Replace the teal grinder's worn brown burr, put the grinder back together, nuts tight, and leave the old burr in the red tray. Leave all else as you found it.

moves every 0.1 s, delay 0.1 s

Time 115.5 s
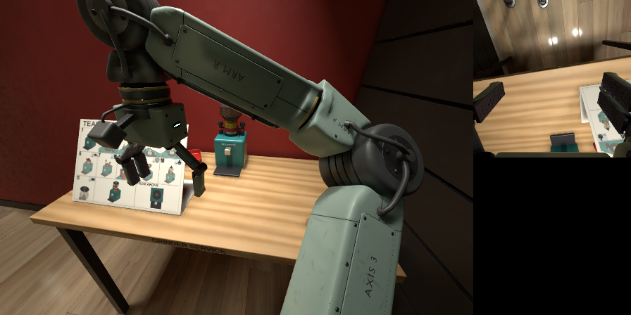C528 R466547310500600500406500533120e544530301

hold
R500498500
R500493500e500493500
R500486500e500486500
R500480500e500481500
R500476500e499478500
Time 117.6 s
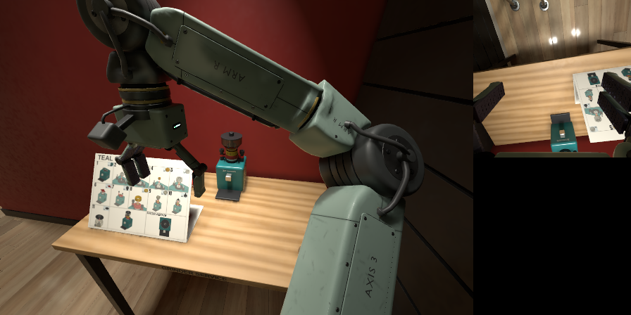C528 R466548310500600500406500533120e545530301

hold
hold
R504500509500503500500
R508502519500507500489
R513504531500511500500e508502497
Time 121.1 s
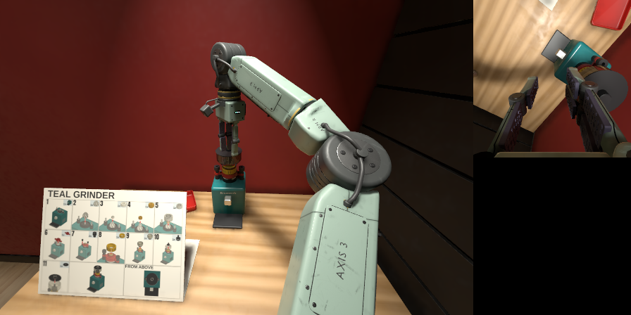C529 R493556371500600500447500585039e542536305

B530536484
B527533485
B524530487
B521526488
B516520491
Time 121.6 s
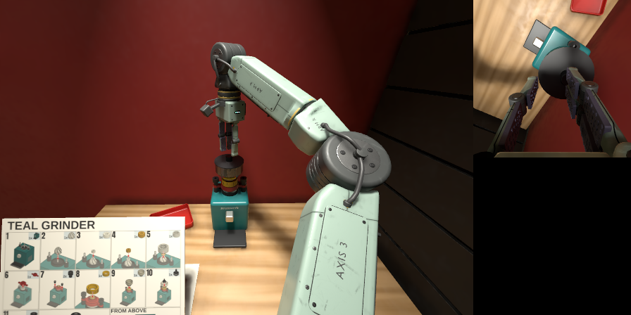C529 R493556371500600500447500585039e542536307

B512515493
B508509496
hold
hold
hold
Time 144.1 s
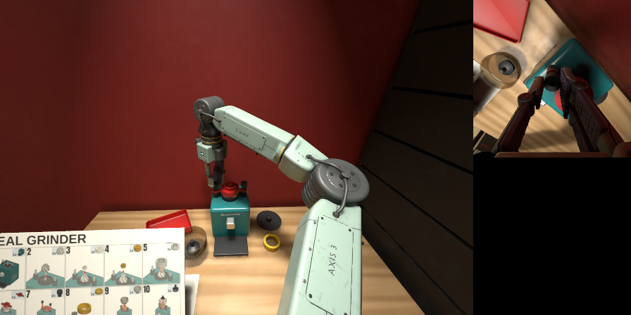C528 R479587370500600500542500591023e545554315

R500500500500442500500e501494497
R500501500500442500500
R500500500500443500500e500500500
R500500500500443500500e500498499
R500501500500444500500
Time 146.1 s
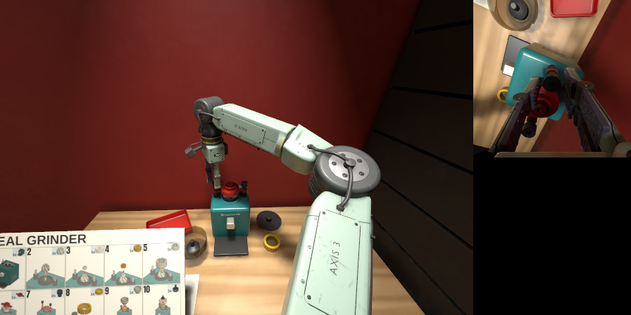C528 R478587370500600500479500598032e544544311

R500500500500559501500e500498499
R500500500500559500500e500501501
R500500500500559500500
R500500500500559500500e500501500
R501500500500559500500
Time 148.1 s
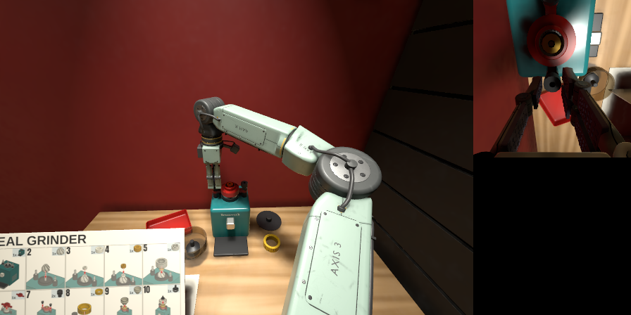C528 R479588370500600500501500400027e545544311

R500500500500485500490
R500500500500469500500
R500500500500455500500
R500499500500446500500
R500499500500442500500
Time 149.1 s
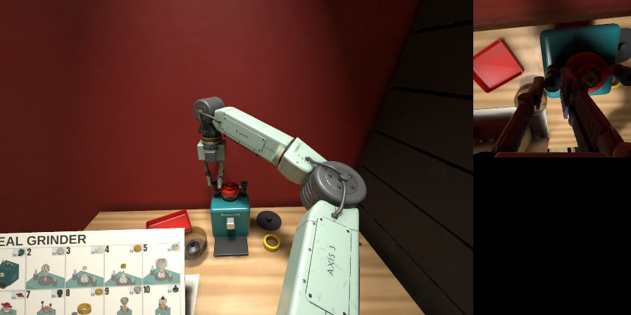C528 R478587370500600500599500517023e545553315

R500499500500442500500e501500499
R500499500500440500500e501497498
R500499500500441500500
R500499500500441500500e501497498
R500499500500442500500
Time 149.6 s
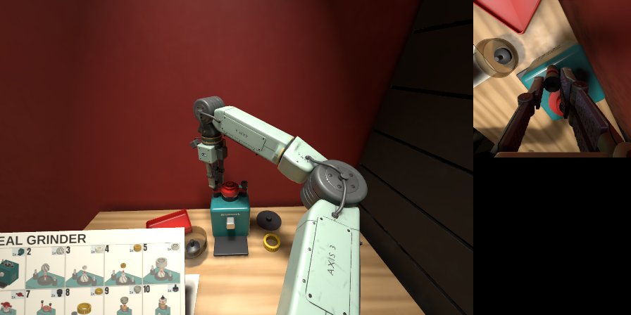C528 R479587370500600500519500598023e545553315

R500499500500441500500e500505502
R500499500500441500500e501497498
R500499500500441500500
R500499500500442500500e500503501
R500499500500440500500e500497499
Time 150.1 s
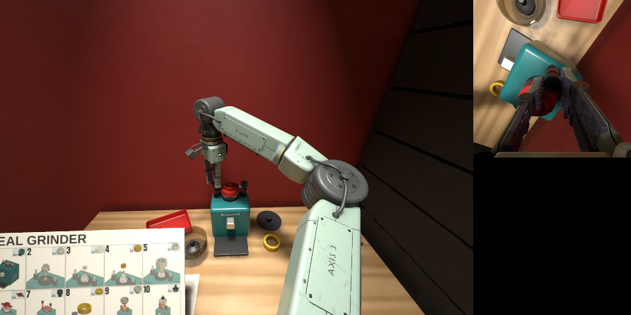C528 R479587369500600500420500560023e545554315

R500499500500441500500
R500499500500443500500e500503501
R500499500500450500500e500495498
R500500500500464500510
R500500500500493500503
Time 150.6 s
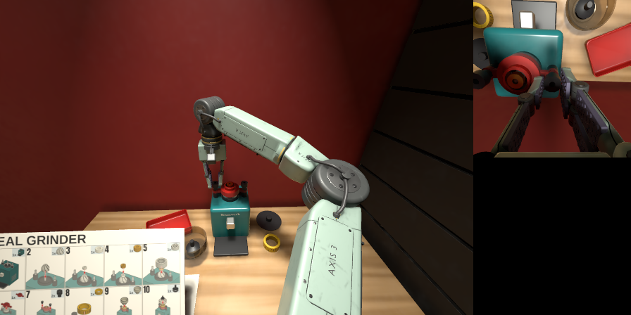C528 R479587370500600500402500482023e545553315

R500500500500522500509
R500500500500543500500e499487495
R499499500500554500500
R500499500500559500500
R501500500500560500500
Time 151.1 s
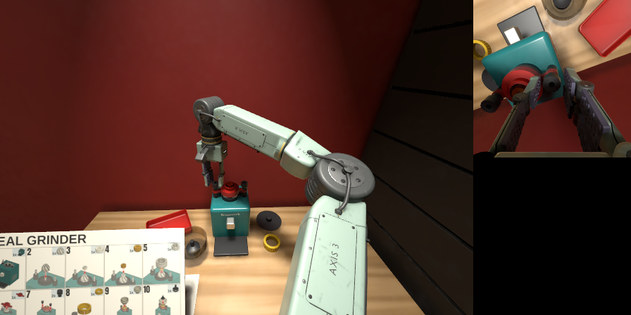C528 R479587370500600500424500565032e545547312

R500500500500558501500
R500500500500559501500e500497498
R500500500500558500500
R500501500500558500500e500502501
R500500500500559500500
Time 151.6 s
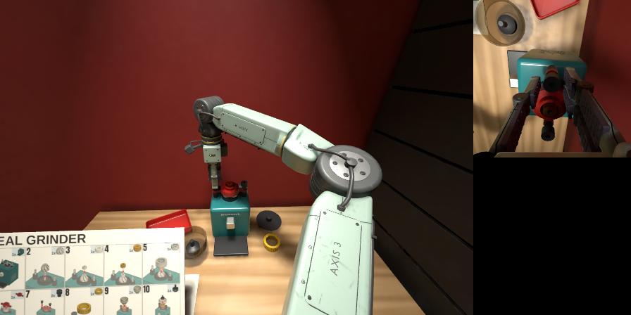C528 R479587370500600500513500599032e544544311

R500500500500558500500e501501500
R501500500500559500500e501501500
R500500500500559501500e501503501
R500500500500558500500e501501500
R500500500500560500500e500499500
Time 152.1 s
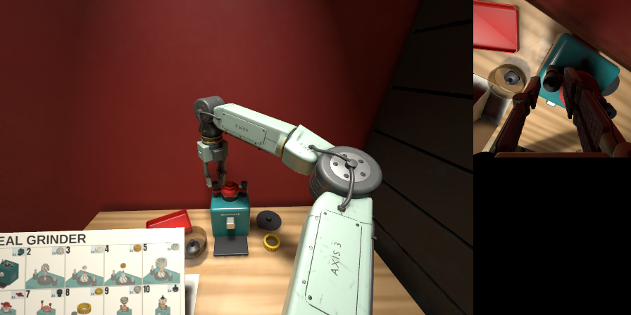C528 R479587370500600500594500533032e545544311

R500500500500559500500e500500500
R500500500500558500500
R500500500500559500500e499500501
R500500500500560500500e500501501
R500501500500559500500e501504502
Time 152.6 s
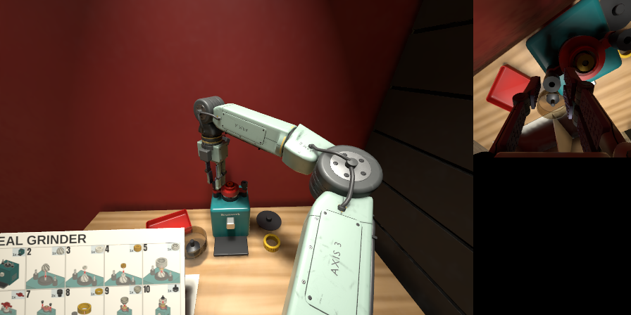C528 R479587370500600500564500423032e545544310

R500500500500557500495
R500500500500549500500e499496498
R500500500500535500485e501506502
R500500500500507500500
R500500500500478500500
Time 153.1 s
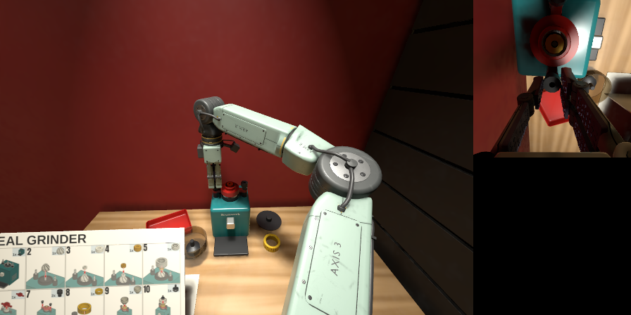C528 R479587370500600500511500401024e545545311

R500500500500457500500e502514506
R500500500500446500492
R500500500500441500500
R500500500500442500500
R500500500500441500500
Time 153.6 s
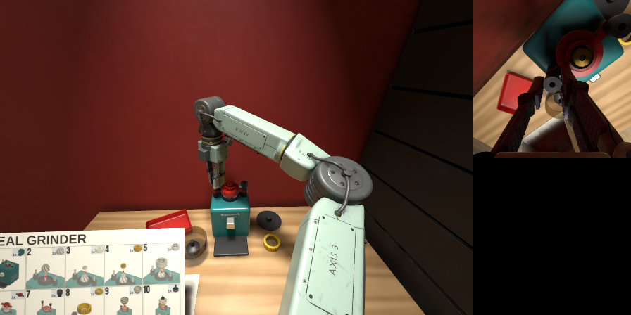C528 R479587370500600500588500453023e545552314

R500500500500442500500e500502501
R500500500500441500500
R500500500500441500500
R500500500500440500500e500498499
R500500500500441500500
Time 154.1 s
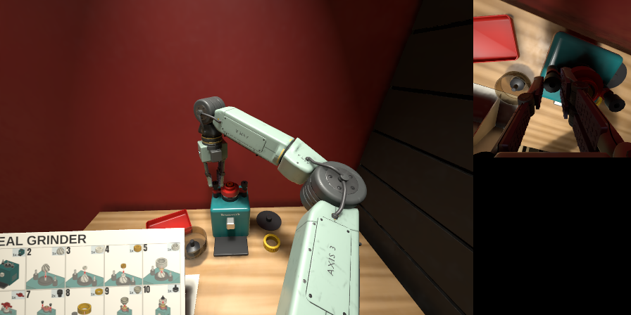C528 R478587370500600500576500565023e545554315

R500500500500441500500e499501501
R500500500500440500500e500498499
R500500500500442500500
R500500500500441500500e500502501
R500500500500440500500e501496498
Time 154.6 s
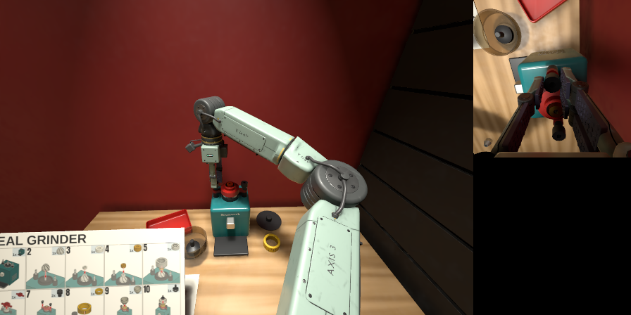C528 R478587370500600500475500597023e545554315

R500500500501441500500
R500500501500441500500e500501500
R500500501500441500500e499497499
R500500500501441500500
R500500500500444500500e501502500
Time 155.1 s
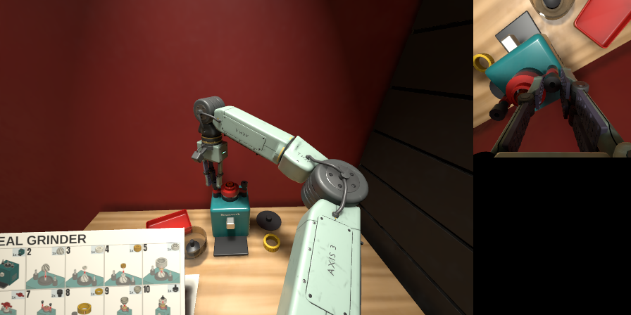C528 R479587370500600500402500520023e545554315

R500500500500452500500e500495498
R500500500500462500500
R500500500500478500500
hold
hold
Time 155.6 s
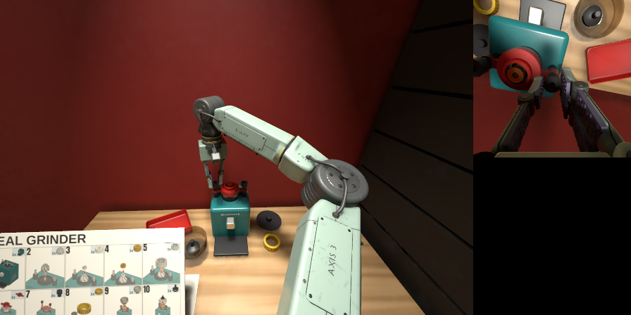C528 R479587370500600500403500475023e545553315

R500500500500514500510
R500500500500531500509
R500500500500545500500
R500500500500555501500
R500500501500558501500
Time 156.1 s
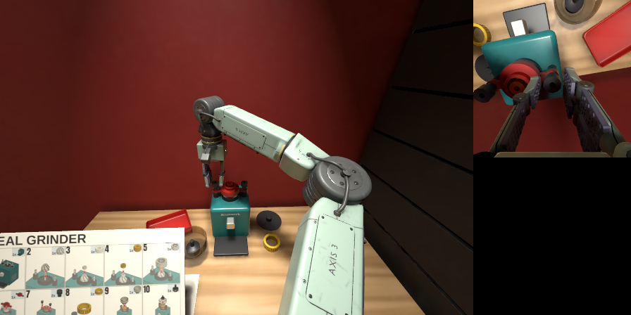C528 R479587370500600500407500536032e545550313

R500500500500558500500
R500500500500559500500e498482492
R500500500500560500500e499489495
R500499500500558500500e500497499
R500500500500558500500e500498499
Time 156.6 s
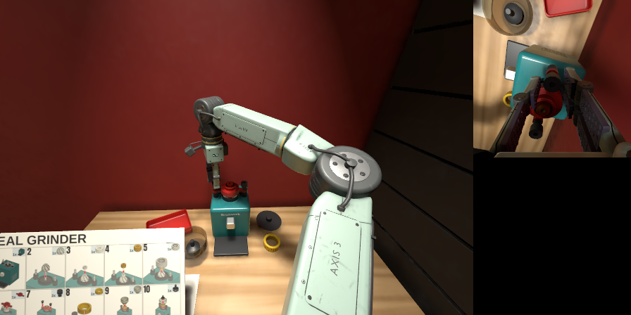C528 R479587370500600500501500600032e544544311

R500500500500558500500e501501500
R500500500500559500500e500501500
R500500500500559500500e501502500
R500500500500559500500
R500500500500559500500e501501500
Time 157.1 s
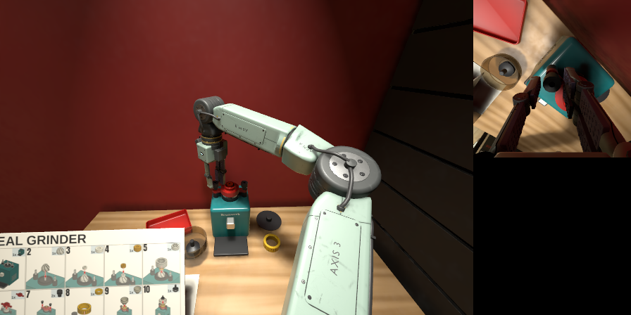C528 R479587370500600500585500553032e544543310

R500500500500559500500
R500501500500558500500e501504501
R500500500500558500500
R499500500500558500500e500502501
R500500500500559500500e501501500
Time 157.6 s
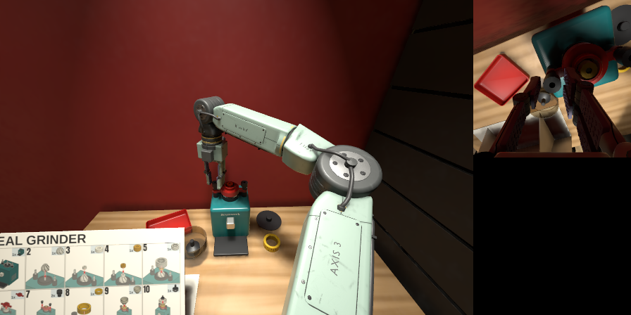C528 R478587370500600500579500439032e544544311

R500501500500559500500e501500500
R501500500500557500495e500500500
R500500500500549500500
R500500500500536500485
R500499500500507500500
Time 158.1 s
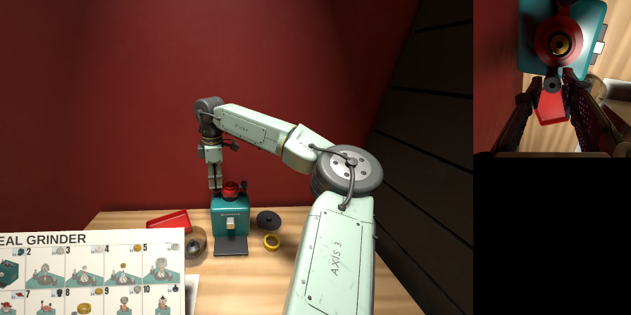C528 R479587370500600500509500400024e544542310

R500499500500480500500
R500499500500460500500
R500499500500450500492
R500499500500447500500e501516508
R500499500500445500500
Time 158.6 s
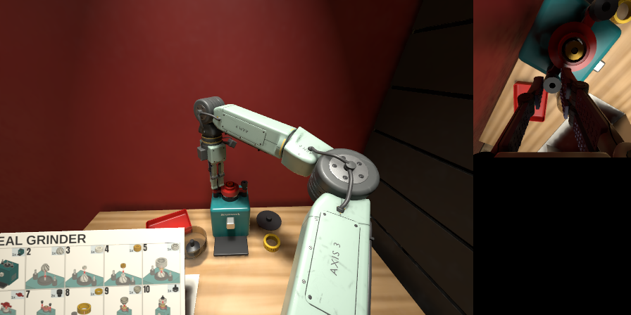C528 R479587370500600500571500430023e545548312

R500499500500445500500
R500499499500445500500
R500499500500445500500
R500499500500446500500e500504502
R500499500500445500500e501499499
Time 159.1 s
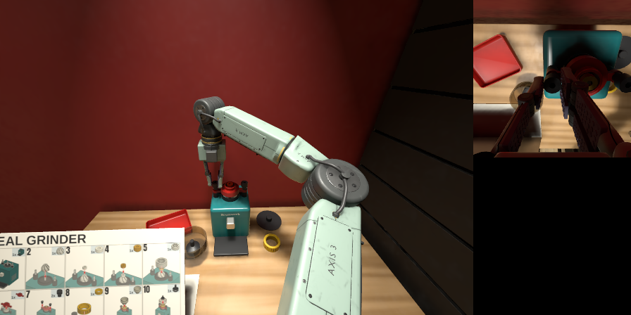C528 R478588370500600500594500534023e545553315

R500499500500445500500
R501499500500445500500
R501499500500446500500e501497498
R500499500500446500500
R500499500500446500500e500501500
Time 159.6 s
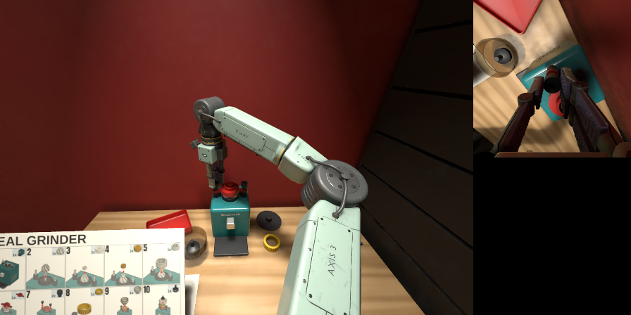C528 R479587370500600500529500596023e545554315

R500499500500446500500e500496498
R501499500500446500500
R500499501500445500500e500503501
R500499501500446500500e499496499
R500499501500445500500
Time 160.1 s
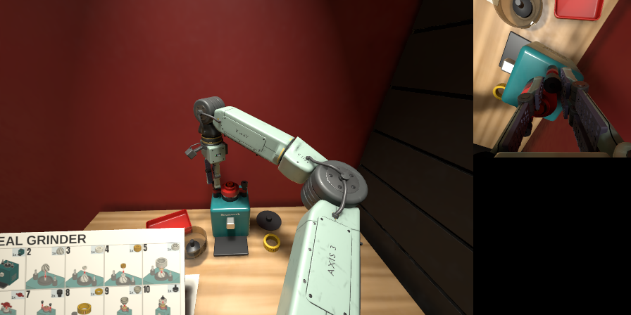C528 R479587370500600500426500568023e545553315

R500499501500445500500e500502501
R500499501500446500500e500496498
R500499501500446500500
R500499500500452500500
R500500500500459500500
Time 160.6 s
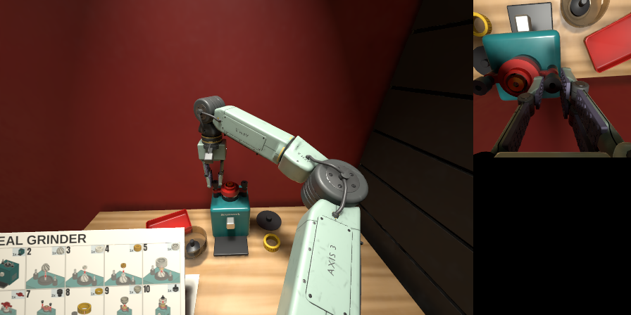C528 R479587370500600500402500479023e545554315

R500500500500466500500
R500498500500474500500
R500499500500485500500
hold
hold
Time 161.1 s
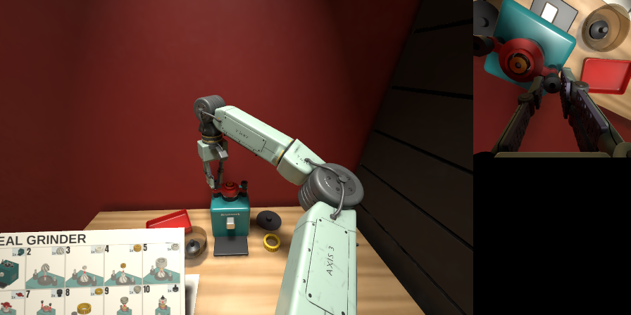C528 R479586370500600500414500450023e544556316

hold
R500491500500501500500
R500483499500505500500
R502486492500521500500
R504497483500538500500
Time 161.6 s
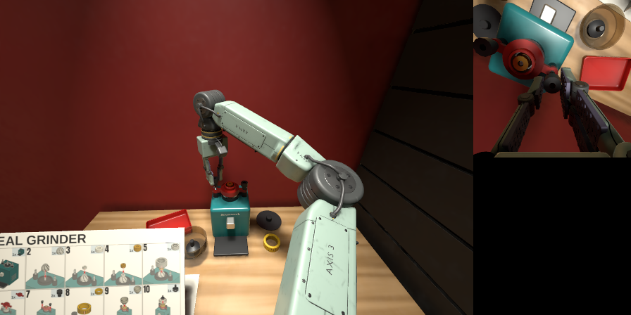C528 R479582368500600500407500462023e544553315

R508510472500549500500
R510521463500554500500e531493476
R513527455499558500500e535491470
R513529453499557501500
R513531451499558501500
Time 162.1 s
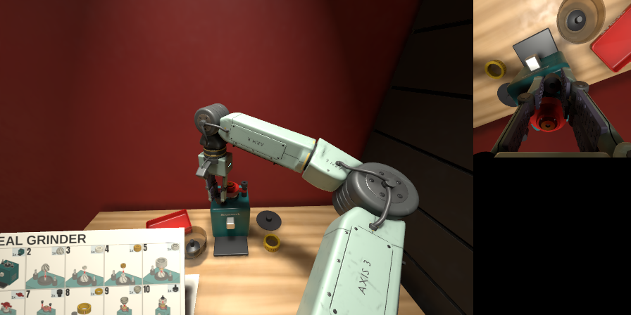C528 R484593348501600501418500557023e560549302

R513532453499558501500
R512537458499557501500
R510542464499556501500
R508547472499556501500e514505485
R505548481499554501500e511518498
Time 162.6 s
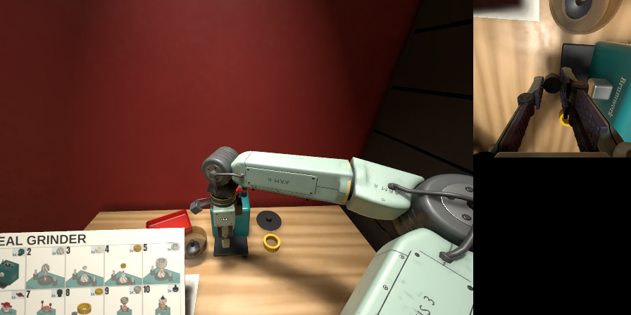C528 R490614327500600500511500599023e571545287

R503546489500551501500e511535508
R501539495500544500500e508534511
R500528498500528500500e502519508
R500518499
R500508500500502500500
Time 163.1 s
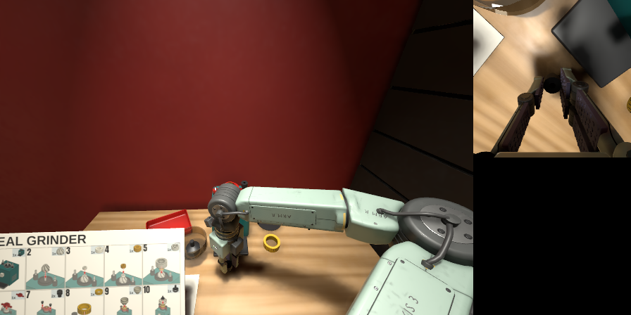C528 R491634324500600500568500573023e574558291

hold
hold
hold
R500499500500500500513
hold
R500498500
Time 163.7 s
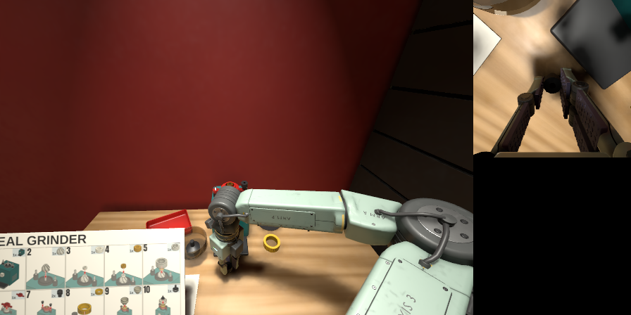C528 R491633324500600500568500573030e574558291

R500496500
R500488500500502500500
R500477501500507500500
R502463505500524500500e499492495
R504452511500542500500e498492496
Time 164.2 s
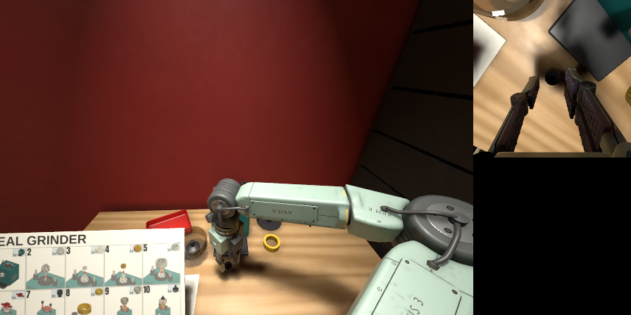C528 R491620326500600500585500553036e574554289

R506450521500552500500e496490499
R509452531500555500500e493494506
R512456540499557500500e489488507
R513462544499556500500e486486509
R513463547500557499500e483485512
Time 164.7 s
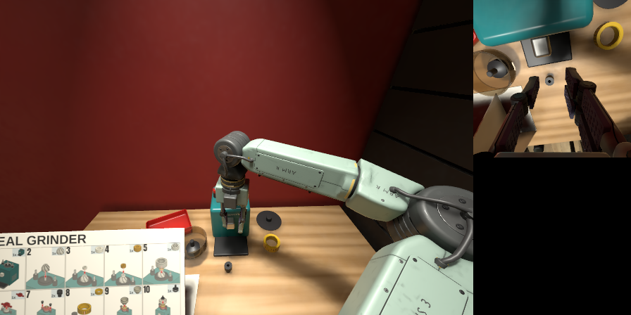C528 R496598342499600500593500464036e570548291

R513464547500556499500e481484513
R514465547500556499500e479487515
R513467545501557499500e477485513
R511475538501558499500e480490513
R508485528501555499500e485495511
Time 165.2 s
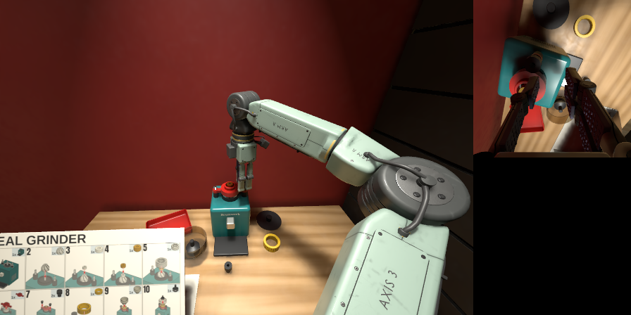C528 R503580366500600499514499401036e559541298

R505501517501547500500e493497505
R503512508501536500500
R502510503500521500500
R500504501500508500500
hold
